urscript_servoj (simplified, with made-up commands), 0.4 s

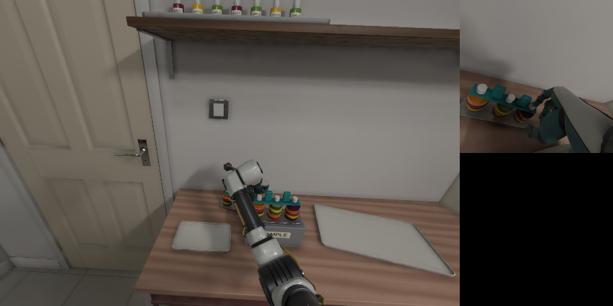R joints 44 21 76 -13 -91 49, 580 -477 109, 4 -3 -100, 47 -88 4, 17, tips 15 25 124, 21 81 125, 5 34 96, -10 40 66, -22 39 59. Torso joints 293. Base. Camera 106 -48 623, 76 -48 -44, -52 -86 4
servoj([0.7605, 0.3670, 1.3347, -0.2300, -1.5847, 0.8550])
rq_move(209)
set_thumb([0.015, 0.025, 0.124])
set_index([0.021, 0.081, 0.125])
set_middle([0.005, 0.034, 0.096])
set_ring([-0.010, 0.040, 0.066])
set_little([-0.022, 0.039, 0.059])
set_torso([0.293])
set_base([0.000, 0.000, 0.0000])

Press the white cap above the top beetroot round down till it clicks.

servoj([0.7737, 0.3679, 1.3002, -0.2042, -1.6052, 0.8428])
rq_move(215)
set_index([0.021, 0.077, 0.127])
set_middle([0.005, 0.034, 0.097])
set_torso([0.292])
set_base([0.000, 0.000, -0.0001])
